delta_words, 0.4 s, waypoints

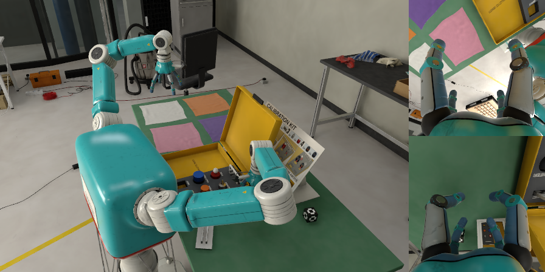R 187 839 840, -1 100 0, 48 1 88, 60, tips 0 -36 123, 37 0 123, 0 37 123, -37 0 123. L -177 595 1288, 0 100 0, 52 0 -86, 126, tips 0 73 123, 73 0 123, 0 -73 123, -73 0 123. Base. Camera 952, 0 56 83, 100 1 0

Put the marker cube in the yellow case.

R right 137 down 7 near 18 ccw 26 open 1t500500500i500500500m500499500r500500500 L right 0 B500500500
